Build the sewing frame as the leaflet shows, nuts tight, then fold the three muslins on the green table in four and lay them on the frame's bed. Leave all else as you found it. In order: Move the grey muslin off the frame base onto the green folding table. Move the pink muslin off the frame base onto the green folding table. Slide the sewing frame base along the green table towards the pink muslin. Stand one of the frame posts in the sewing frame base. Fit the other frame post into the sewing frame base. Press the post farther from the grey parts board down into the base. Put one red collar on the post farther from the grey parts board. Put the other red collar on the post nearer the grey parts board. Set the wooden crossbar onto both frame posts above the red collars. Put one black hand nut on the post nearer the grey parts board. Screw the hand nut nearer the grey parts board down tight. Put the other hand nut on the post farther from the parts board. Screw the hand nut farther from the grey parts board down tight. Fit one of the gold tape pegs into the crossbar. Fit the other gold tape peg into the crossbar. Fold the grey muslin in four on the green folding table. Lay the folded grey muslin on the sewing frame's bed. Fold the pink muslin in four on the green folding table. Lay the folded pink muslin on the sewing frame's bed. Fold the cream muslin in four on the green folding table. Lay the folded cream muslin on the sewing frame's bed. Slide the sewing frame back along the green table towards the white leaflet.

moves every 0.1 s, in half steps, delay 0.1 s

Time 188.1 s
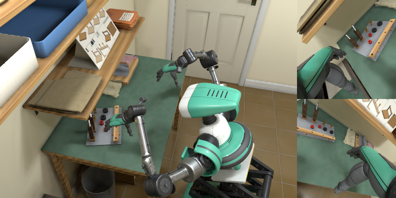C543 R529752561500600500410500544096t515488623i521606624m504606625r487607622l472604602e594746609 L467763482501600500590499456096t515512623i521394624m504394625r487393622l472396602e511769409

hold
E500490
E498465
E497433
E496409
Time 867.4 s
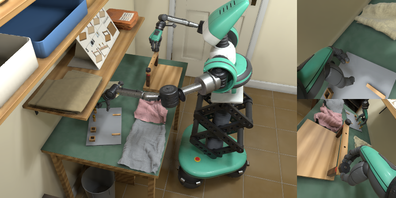C543 R518779690500600499447499415027t513525624i524567626m506568625r490541558l479540552e606755723 L432806566500600500587500450047t515484625i523423625m506422625r490460566l479461560e528740518

R500498500500532500500
R500498500500532500500e528482510
R502498500500534500500t505522494r500501499l500501499
R502498502500534500500
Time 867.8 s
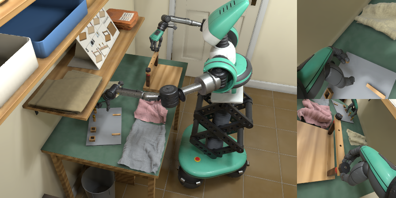C543 R518779690500600499429499430027t513525624i525567626m506568625r490541557l478541551e612752725 L432806566500600500587500450047t515485625i523423625m506422625r490460566l479461560e528740518

R500498502500532500500
R500498500500532500500
R500498500500532500500
R502498500500528500500
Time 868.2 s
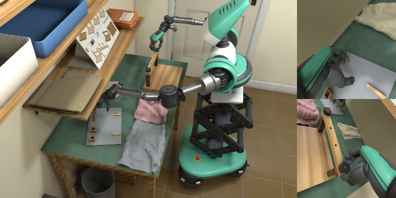C543 R518779690500600499414500449027t513525624i525567626m506568625r490542556l478542551e616750726 L432806565500600500587500450047t515484625i523423625m506422625r490460566l479461560e528740518

R502498502500518500500t506522494r500501500
hold
hold
R500498500500512500500
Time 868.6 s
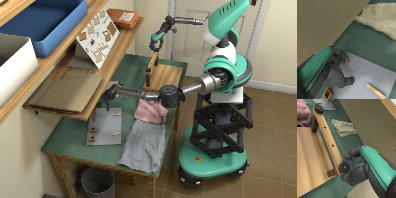C543 R518779690500600499409500458027t514525624i525567626m506568625r490543556l478542551e618749726 L432806565500600500587500450047t515485625i523423625m506422625r490460566l479461560e528740518

R500498500500524500500
R502498500500530500500
R502498500500530500500
R500498500500530500500
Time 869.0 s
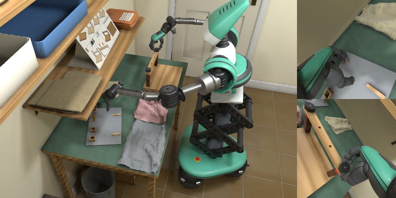C543 R518779690500600499404499473027t514525624i525567626m506568625r490543556l478542551e618748726 L432806566500600500587500450047t515484625i523423625m506422625r490460566l479461560e528740518

R500500500500532500500
R502498500500532500500t507522494i497486496
R502498500500528500500
R500498500500518500500
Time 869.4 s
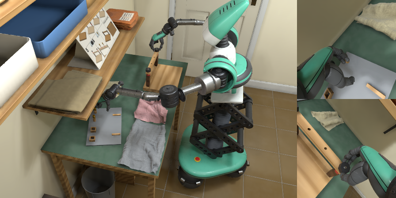C543 R518779690499600499400499495027t514525624i525567626m506567625r490543556l478542551e618748726 L432806566500600500587500450047t515484625i523423625m506422625r490460566l479461560e528740518

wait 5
R502498500
hold
hold
hold
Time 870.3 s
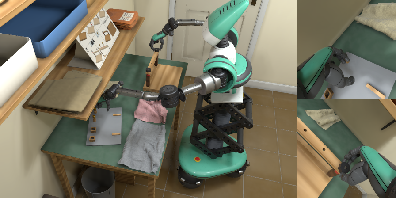C543 R518779690499600499400499500027t515524624i524567626m505567625r490543556l478542551e618748726 L432806566500600500587500450047t515484625i523423625m506422625r490460566l479461560e528740518

R502498500500514500500
R502498500500526500500
R500498498500532500500
R500498498500534500500
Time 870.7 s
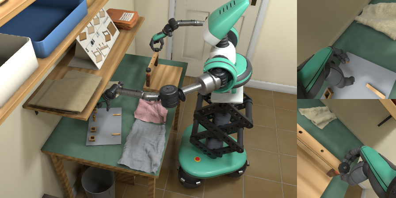C543 R518779690499600499401499511027t515525624i524567626m506567625r490543556l478542551e617749726 L432806566500600500587500450047t515484625i523423625m506422625r490460566l479461560e528740518

R500498500500534498500
R500498500500530498500
R500498500500520500500
hold
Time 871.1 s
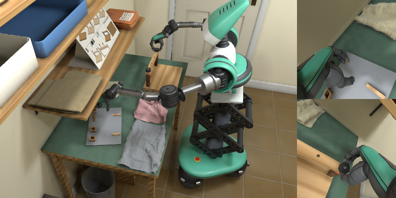C543 R518779690499600499405500533027t514525624i524567626m506567625r490543556l478542551e613751725 L432806566500600500587500450047t515484625i523423625m506422625r490460566l479461560e528740518

R502498500
hold
R502498500502504500500
R500498500500516500500
R500498500500528500500
